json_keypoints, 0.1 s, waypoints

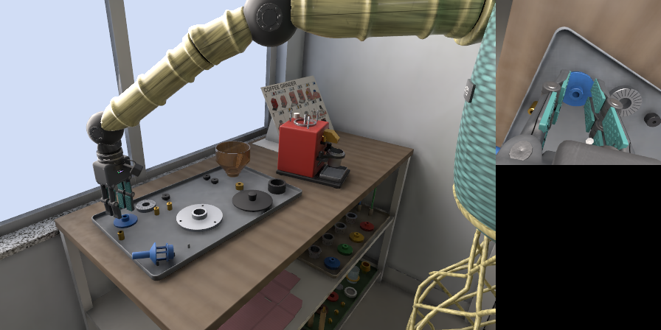R 954 55 829, 1 -1 -100, -8 -100 1, 33. Base. Camera 301 628 1327, 38 -83 -42, -91 -42 1
{"arm": {"points": [953.6, 56.2, 949.3, 956.3, 81.3, 829.1, 952.2, 28.7, 829.6]}, "base": [0.0, 0.0, 0.000]}

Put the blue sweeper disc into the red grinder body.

{"arm": {"points": [945.8, 55.3, 945.3, 947.1, 81.6, 825.3, 943.5, 29.0, 825.3]}, "base": [0.0, 0.1, -0.001]}
